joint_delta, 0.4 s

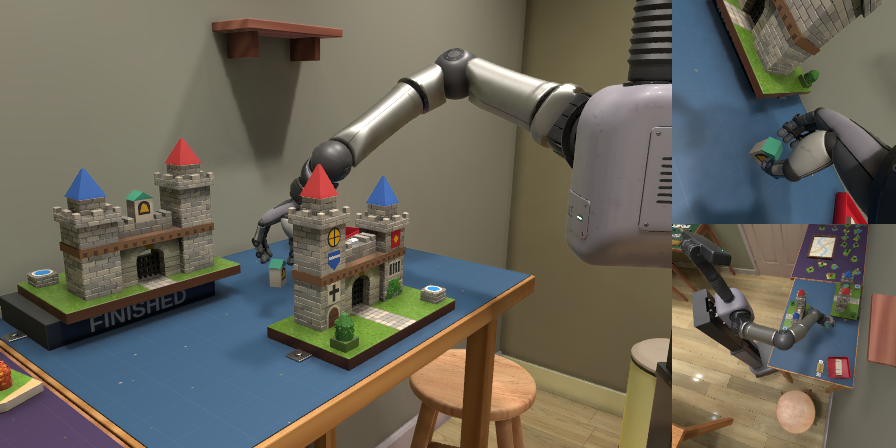R joints 122 46 37 102 64 42 -100, 567 -209 51, 0 0 -100, 99 -17 0, 37, tips 13 15 104, 17 64 105, 3 64 105, -11 65 103. Torso joints 809. Base. Camera 344 741 352, 12 -96 -24, -99 -12 0

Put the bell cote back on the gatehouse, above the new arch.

R462492496487457478534488t500507500i500492500m500491500r500491500 B500500500
